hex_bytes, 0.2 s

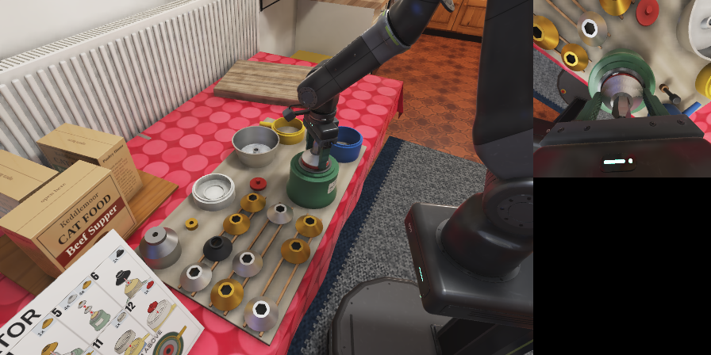R 137 531 645, 0 100 0, -31 0 95, 73. Base. Camera 687, 0 69 72, 100 0 0

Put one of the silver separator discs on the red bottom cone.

7FE7FF82F8008008006B0800800800
